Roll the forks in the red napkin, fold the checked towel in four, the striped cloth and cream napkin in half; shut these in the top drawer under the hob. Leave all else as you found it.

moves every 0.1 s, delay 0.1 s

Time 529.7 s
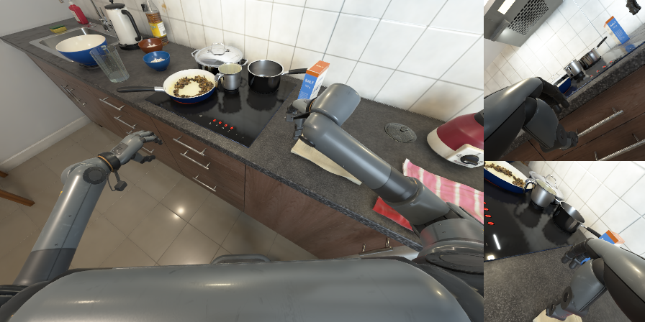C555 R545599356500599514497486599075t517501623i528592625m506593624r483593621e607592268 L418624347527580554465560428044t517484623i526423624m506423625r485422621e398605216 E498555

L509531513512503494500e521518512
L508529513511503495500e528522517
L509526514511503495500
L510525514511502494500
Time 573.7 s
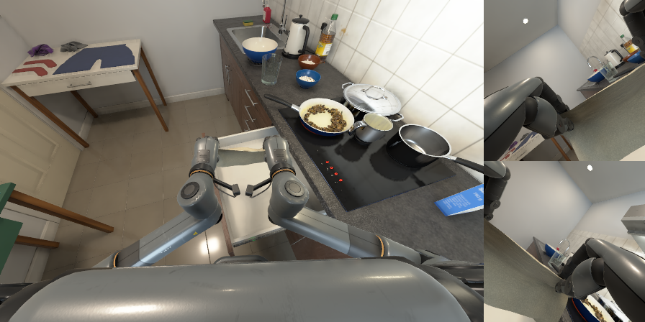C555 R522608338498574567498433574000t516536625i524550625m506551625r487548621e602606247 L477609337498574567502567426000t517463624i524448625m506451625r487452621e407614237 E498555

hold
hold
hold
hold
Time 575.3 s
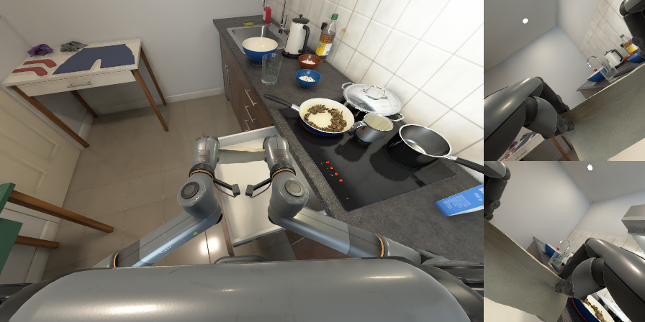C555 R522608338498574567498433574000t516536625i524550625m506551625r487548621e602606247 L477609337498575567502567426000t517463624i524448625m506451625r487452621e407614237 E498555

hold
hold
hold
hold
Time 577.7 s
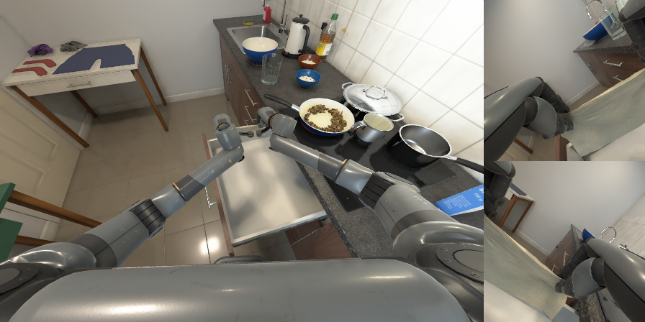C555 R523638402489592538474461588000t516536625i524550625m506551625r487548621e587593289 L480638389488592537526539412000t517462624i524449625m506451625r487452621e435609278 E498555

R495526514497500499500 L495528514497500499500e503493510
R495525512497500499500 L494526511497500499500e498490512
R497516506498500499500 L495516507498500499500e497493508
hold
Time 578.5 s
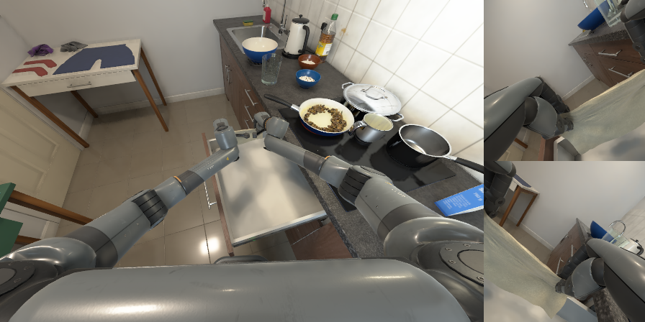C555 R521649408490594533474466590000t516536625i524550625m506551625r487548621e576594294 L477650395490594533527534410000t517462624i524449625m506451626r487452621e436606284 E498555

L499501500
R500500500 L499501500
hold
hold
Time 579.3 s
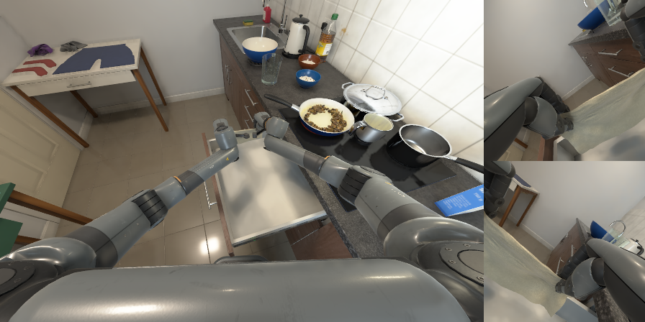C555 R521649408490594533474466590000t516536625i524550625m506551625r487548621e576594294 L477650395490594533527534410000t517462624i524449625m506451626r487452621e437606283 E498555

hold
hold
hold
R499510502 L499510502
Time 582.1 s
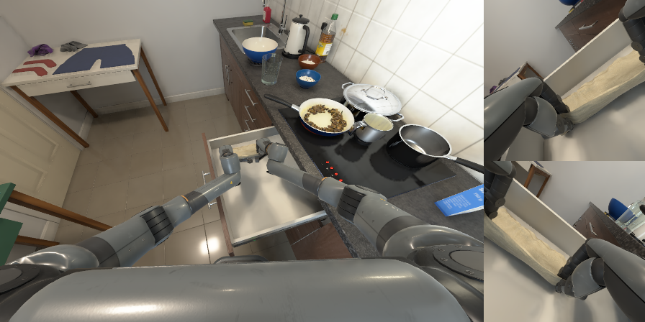C555 R526679390495598520473479594000t516536625i524550625m506551625r487548621e576603285 L482679377494598520527521406000t517462624i524449625m506451626r487452621e440612275 E498555

hold
R501500499498500500500t503524491i499488495m500493496r500501500 L500500499498500499500t503478491i499514494m500506496r500499500
R501500497496500499500t502516495i500494498m500497498r500503500 L501500497496500499500t501485495i499508497m500502497r500497500
R501499497496500499500t501502498i501506500m500506499r499510501 L501500496495500499500t500499498i500496499m500492499r499494499
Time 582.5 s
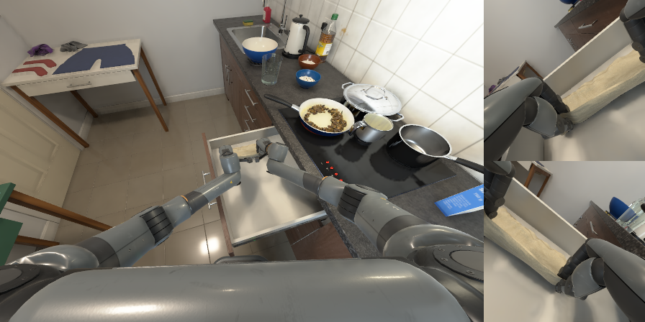C555 R526679389495598517473482595000t516537625i524550625m506552625r487549621e576602286 L482679376495598517528518406000t517462624i524448625m506450625r487451621e440612275 E498555

R502500497496500499500t501503499i500503500m500502499r499506500 L501499496496500499500t500498499i500498499m500496499
R502500496496500498500t501497499i501512500m500507499r499508500 L501499497496500498500t500505500i501492499m500492500r499490500
R501499496496499498500t501498500i501506499m500503500r500502500 L501500497496500498500t500504501i501494500m500496500r500495501
R501499496496499499500t500493500i501509499m500507500r499507500 L502499496496500499500t500509500i501491500m500492500r499491500
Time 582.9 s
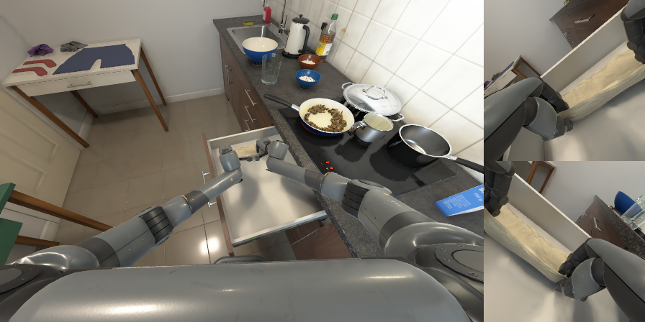C555 R526679387497599512472488595004t517537623i524558625m506557624r487557621e578600288 L483679375497599511528512405004t517463623i524443624m506443625r487443621e440612274 E498555

R501500496497500499500t500497500i500501500m500502500r500503500 L502499495497500500500t500503500i500498500m500498500r500497500
R501499495497500499500t500493500i500505500m500507500r499508500 L501499495498500500500t500507500i501495500m500494500r499493500
R501498495t500497500i500501500m500503500r500503500 L501499496498500499500t500502500i500498500m500498500r500497500
R502498496498500500500t500492500i501507500m500508500r499508500 L501498496498500499500t500507500i501493500m500492500r499492500
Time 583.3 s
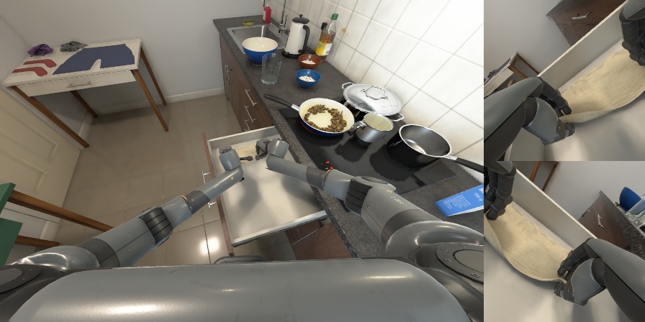C555 R527678386498600507472492596016t517531624i525563624m506563624r486563621e579598289 L483679373498600507528508404016t517470624i525437624m506437625r486437621e440613274 E498555

R501498496498500500500t500498500i500502500m500502500r500502500 L501498495498500499500t500502500i500498500m500498500r500498500
R501497496498500499500t500493500i501507500m500507500r499507500 L501498496498500500500t500507500i501494500m500493500r499494500e496499501
R501497495498500499500t500498500i500502500m500502500r500502500 L501497496498500500500t500502500i500498500m500498500r500498500e494498503
R501494496t500493500i501507500m500507500r499507500 L501493496t500507500i501493500m500493500r499493500e493498503
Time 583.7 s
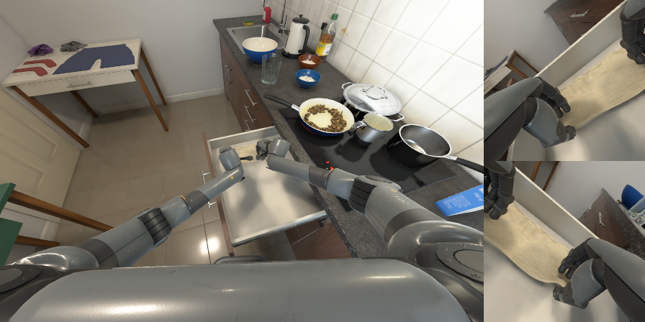C555 R527677384499600504472495596027t517525624i526569624m506569624r485569621e581597289 L484678371499600504528505404027t517475624i526431624m506431625r485431621e439613274 E498555

R501490497499500500500t500498500i500502500m500502500r500502500 L501489497t500502500i500498500m500499500r500498500e492498502
R501484497t500493500i501507500m500507500r499507500e511490502 L501484497t500507500i501494500m500494500r499494500e492499501
R501479497t500497500i500502500m500502500r500502500 L501479497t500502500i500498500m500498500r500499500
R501475497t500493500i501507500m500507500r499506500 L501475497t500507500i501493500m500493500r499493500
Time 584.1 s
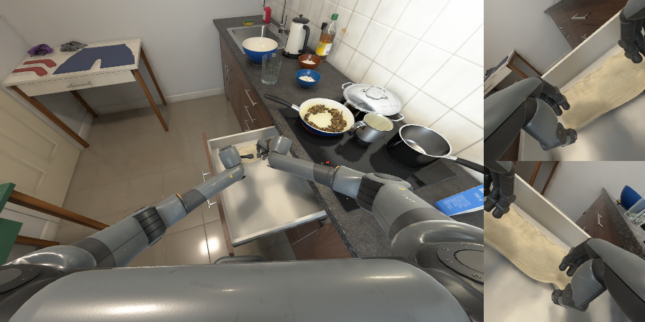C555 R528672382499600503472496596038t517520624i526575624m506575624r485575621e585594289 L484673369499600504528504404038t517480624i526426624m506426625r485425621e436612274 E498555

R501474498t500489500i501510500m500510500r499510500 L501475497t500511500i501490500m500489500r499490500
R501484499i501510500m500510500r499510500 L500485498499500500500t500511500i501490500r499490500
R500495499t500493500 L499495499
R499500500
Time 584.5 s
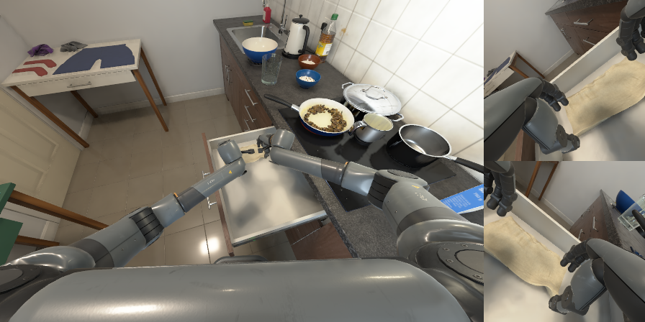C555 R528664381499600503472496596060t517509624i527585625m506585624r484585621e590590289 L485664368499600503528503404060t516492624i527415625m506415625r484415621e434612274 E498555

Lr500499500
hold
hold
R500483499500502500500t500497500i500502500m500502500r500502500 L501484499500501500500t500502500i500498500m500497500r500497500
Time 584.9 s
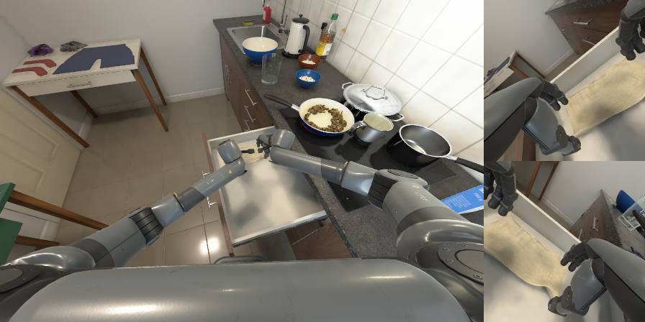C555 R528664381499600503472497596062t517508624i527586624m506586624r484586621e590590289 L484664368499600503528503404062t516493624i527414625m506414625r484414621e434612274 E498555

R500466497500503500500t500498500 L501468499500502500500i500497500
R501460494500503500500t500496500i500504500m500504500r500504500e516483501 L501462498500503500500t500504500i500496500m500496500r500496500
R501463491500503500500t500498500i500502500m500502500r500502500 L501463496500503500500t500502500i500498500m500498500r500498500
R501465491500503500500t500495500i500504500m500504500r500504500 L501465496500503500500t501504500i500496500m500496500r500496500e492495504
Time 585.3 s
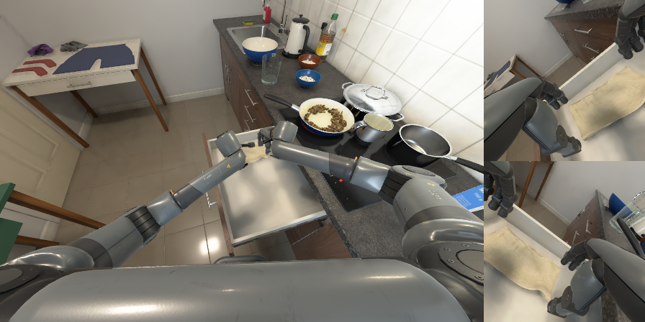C555 R528650379499600504475496597068t516505624i527589625m506589624r484589621e595586289 L485651368499600503525503403068t516495624i527411625m506411625r484411621e432611274 E498555

R501468490500503500500t500497500i500502500 L500468496500503500500i500498500m500498500r500498500e492495505
R500471487499504500500t500494500i501506500m500506500r499506500 L497470494500505500500t500506500i501494500m500494500r500495500
R500472484498506500500t500498500i500503500m500503500r500503500 L493472491499506500500t500502500i500498500m500498500r500498500
R500473480498506499500t500494500i501506500m500506500r499506500 L486472487498506500500t500506500i501494500m500494500r499494500
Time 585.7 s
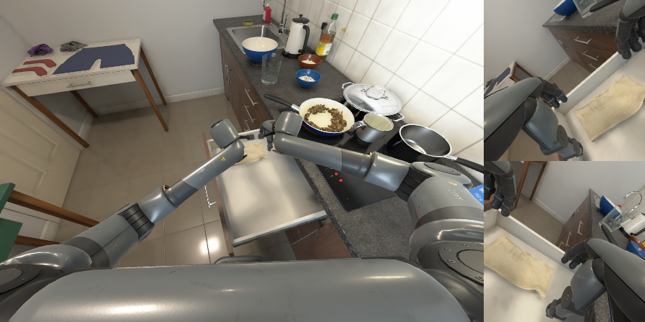C555 R528636374499600503481497598078t516500624i528594625m506594624r483594621e600581288 L484638365500600503519503402077t517500624i528406625m506406625r483407621e428610275 E498555

R500474476499506499500t501497500i500503500m500503500r500503500 L479473484499506500500t500503500i500497500m500497500r500497500
R499476472499506500500t501493499i500505500m500507500r499507500 L473475480499506500500t500507500i500495501m500493500r499493500
R499478469498506500500t500497500m500503500r500503500e511491493 L469477477498506500500t500502500i500498500m500497500r500497500
R499480466498506500500t500494499i501506500m500507500r499507500e510491493 L466478476498506500500t500506499i501494499m500493500r499493500
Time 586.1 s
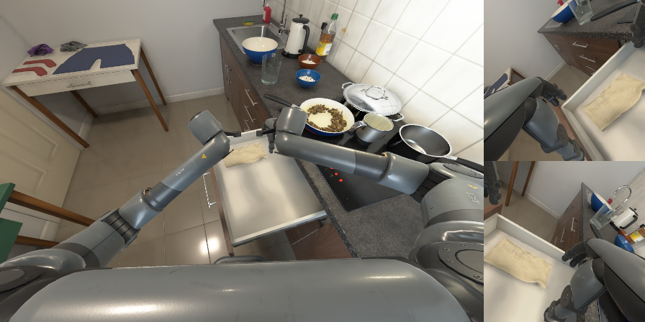C555 R528625363499600502491498600089t517494623i528599625m506600625r483600621e605578285 L474626358500600501509501400089t517507624i528400625m506401625r483401621e420610271 E498555

R499482466499506500500t500496499 L465481476499506500500
R500490478499504499500 L478489484
R500497493i500501500 L493496495
hold
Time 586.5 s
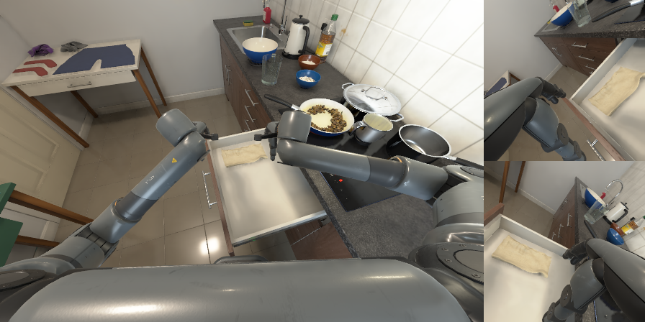C555 R528619352500600501498499600096t517489622i529604624m506605625r482605621e609576282 L463620350500600501503501400096t516511623i529395624m506395625r482395621e410609264 E498555

L501501503499500501500
hold
hold
B496500500
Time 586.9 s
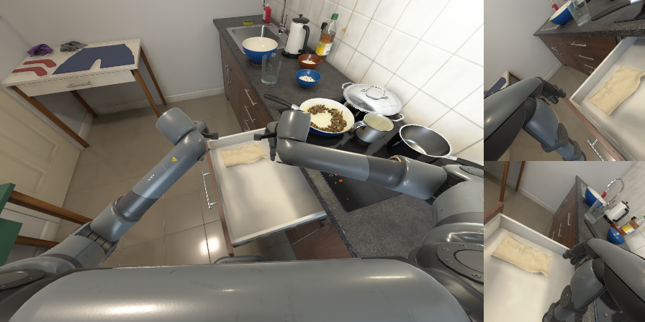C555 R528620352500600500498500600096t517489622i529605624m506605625r482605621e608576282 L463620350500600500503500400096t517511623i529395624m506395625r482395621e409609263 E498555

B488500500
B478500500
B470500500
B462500500
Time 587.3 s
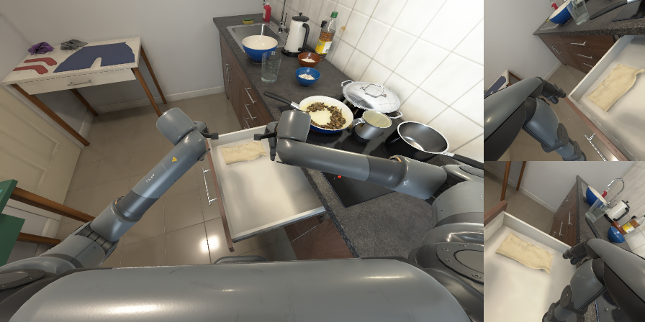C555 R528620351500600500497500600096t517489622i529605624m506605625r482605621e608576282 L463620349500600499503499400096t517511623i529395624m506395625r482395621e410609264 E498555

B455500500
B448500500
B443500500
L500499498 B438500500
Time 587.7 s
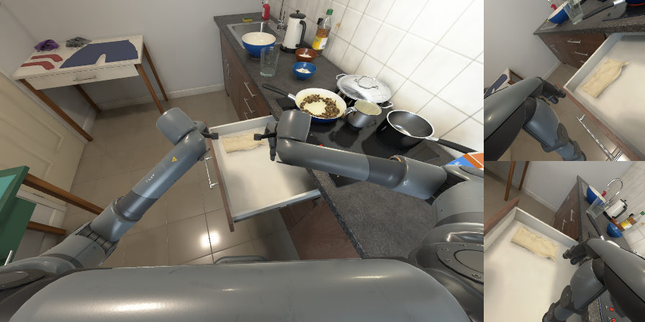C555 R528620351500600500497500600096t517489622i529605624m506605625r482605621e608576285 L463620350500600500503500400096t517511623i529395624m506395625r482395621e410609266 E498555

B435500500
B432500500
B431500500
B430500500
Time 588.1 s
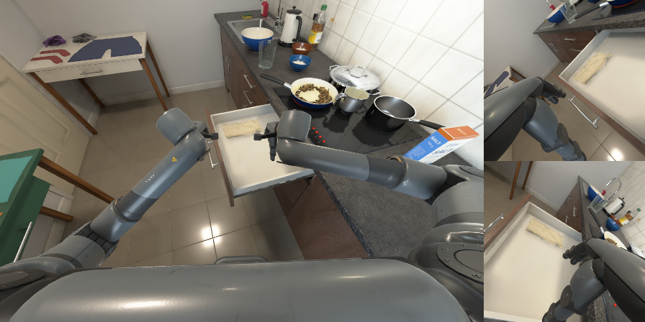C555 R528620352500600500497500600096t517489622i529605624m506605625r482605621e608576286 L463620350500600500503500400096t517511623i529395624m506395625r482395621e410609267 E498555

B432500500
B434500501
B437500501
B441500500
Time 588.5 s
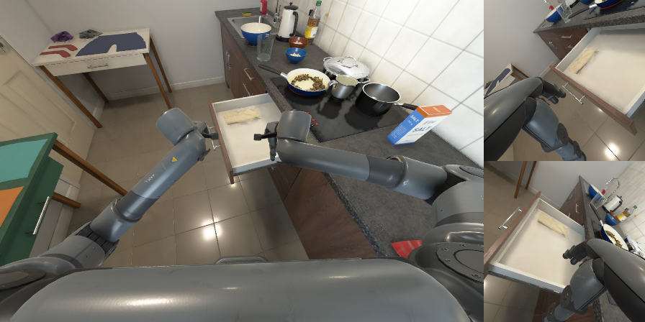C555 R528620352500600500497500600096t517489622i529605624m506605625r482605621e608576286 L463620350500600500503500400096t517511623i529395624m506395625r482395621e410609267 E498555

B447500500
B454500500
B460500500
B468500500
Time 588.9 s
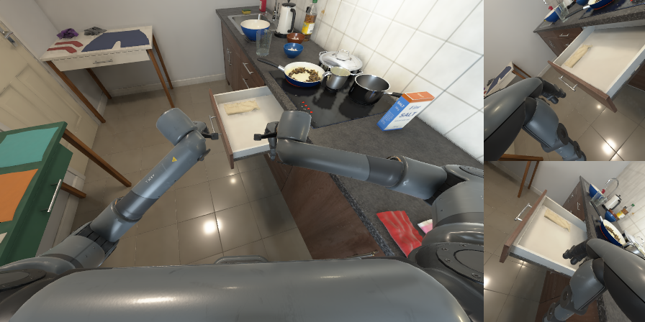C555 R528620352500600500497500600096t517489622i529605624m506605625r482605621e608576285 L463619350500600500503500400096t517511623i529395624m506395625r482395621e410609266 E498555

B476500500
B485500500
hold
B500500497
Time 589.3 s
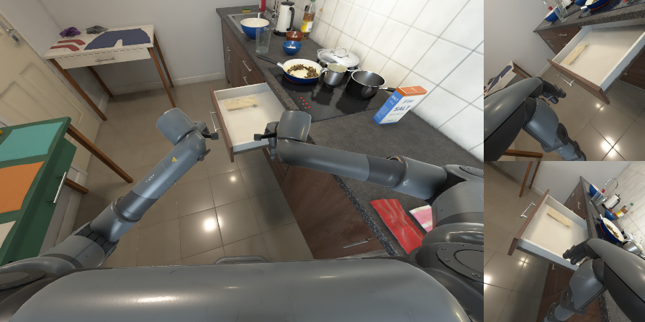C555 R528620352500600500497500600096t517489622i529605624m506605625r482605621e608576283 L463619350500600500503500400096t517511623i529395624m506395625r482395621e410609265 E498555

B502500490
B503500481
B504500472
R502499498 L502499499 B506500464
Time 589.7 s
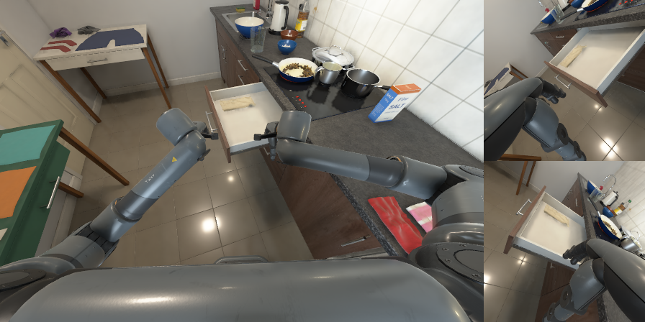C555 R528620352501600500497500600096t517489622i529605624m506605625r482605621e608576283 L463620350500600500503500400096t517511623i529395624m506395625r482395621e410609262 E498555

B507500457
B508499451
B509499446
R501500500 B510499441
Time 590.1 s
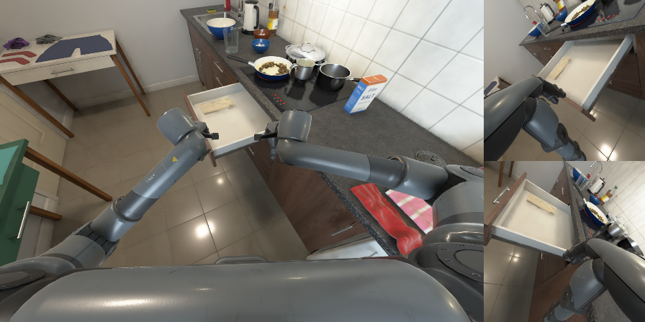C555 R528620351500600500497500600096t517489622i529605624m506605625r482605621e607576283 L463620350500600500503500400096t517511623i529395624m506395625r482395621e409609261 E498555

L501499499 B511499436
B512499430
L501500500 B513499426
B513499423
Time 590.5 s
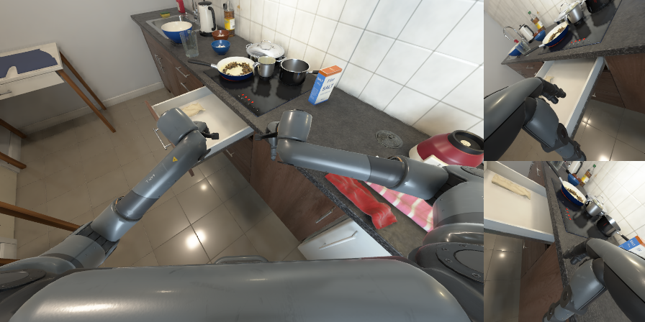C555 R529620352500600500497500600096t517489622i529605624m506605625r482605621e607576284 L463620350500600500503500400096t517511623i529395624m506395625r482395621e409609260 E498555

L501500500 B513499420
B514499418
B514499417
B514499417
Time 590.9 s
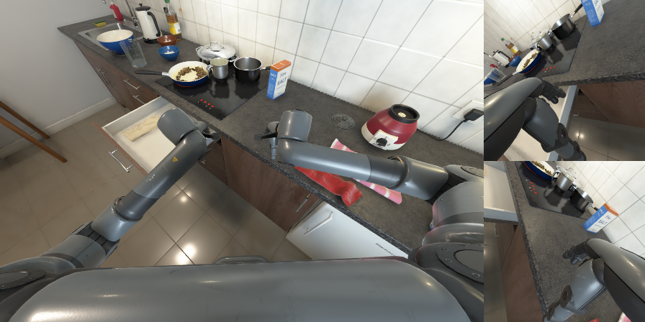C555 R528620352500600500497500600096t517489622i529605624m506605625r482605621e607576284 L464620350500600500503500400096t517511623i529395624m506395625r482395621e409609260 E498555

B514499418
B514499419
B513499421
B512498424
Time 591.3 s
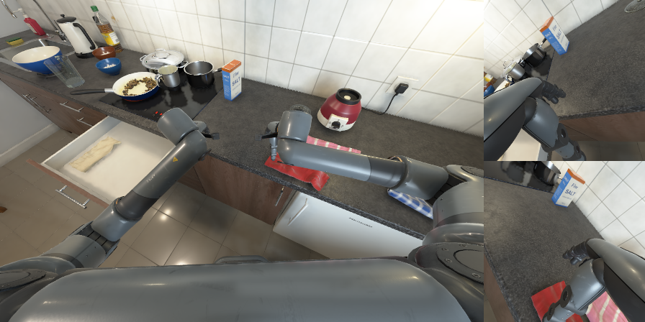C555 R528620352500600500497500600096t517489622i529605624m506605625r482605621e607576284 L464620350500600500503500400096t517511623i529395624m506395625r482395621e409609260 E498555

B512499428
B512499433
B511499437
B510499442
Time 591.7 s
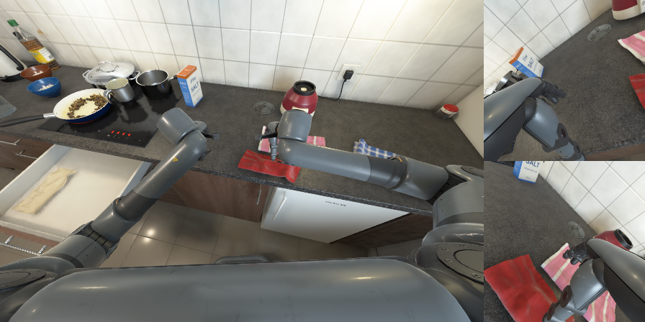C555 R528620352500600500497500600096t517489622i529605624m506605625r482605621e607576284 L463620350499600500503500400096t517511623i529395624m506395625r482395621e409609261 E498555

B508499448
B507499455
L499500499 B506499462
B506499469
